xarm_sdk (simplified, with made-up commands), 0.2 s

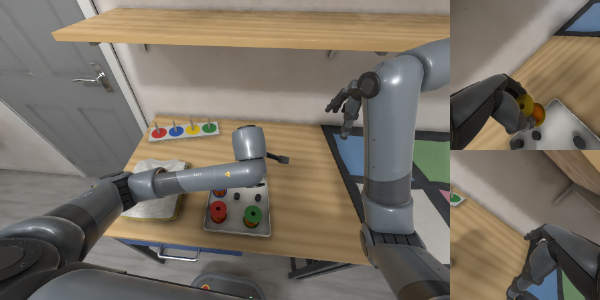R 556 -253 1092, 0 0 -100, 100 0 0, 96, tips 17 -13 122, 29 106 123, 6 107 125, -18 107 121. L 502 -29 932, 1 0 -100, -100 9 -1, 36, tips 17 -20 124, 26 -72 125, 6 -73 124, -13 -42 57. Base. Head 9 49. Camera 127 11 1403, 65 10 -75, 15 -99 0
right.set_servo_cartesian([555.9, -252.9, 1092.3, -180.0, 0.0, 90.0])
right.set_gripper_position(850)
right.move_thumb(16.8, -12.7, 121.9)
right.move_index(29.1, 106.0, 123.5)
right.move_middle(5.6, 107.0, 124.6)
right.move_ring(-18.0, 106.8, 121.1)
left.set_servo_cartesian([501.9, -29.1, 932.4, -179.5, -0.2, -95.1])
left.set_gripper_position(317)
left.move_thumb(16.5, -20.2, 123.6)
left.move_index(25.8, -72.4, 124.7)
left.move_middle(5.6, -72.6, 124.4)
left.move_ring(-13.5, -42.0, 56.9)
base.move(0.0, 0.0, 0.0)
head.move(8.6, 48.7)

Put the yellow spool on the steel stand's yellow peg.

right.set_servo_cartesian([556.1, -252.3, 1092.4, -180.0, 0.0, 90.0])
left.set_servo_cartesian([528.4, 4.1, 941.2, -179.5, -0.2, -93.1])
left.set_gripper_position(182)
left.move_thumb(17.6, -29.2, 121.6)
left.move_index(25.8, -66.4, 123.7)
left.move_middle(5.6, -67.6, 123.4)
left.move_ring(-13.5, -43.0, 55.9)
base.move(0.2, 0.0, 0.0)
head.move(8.7, 48.7)
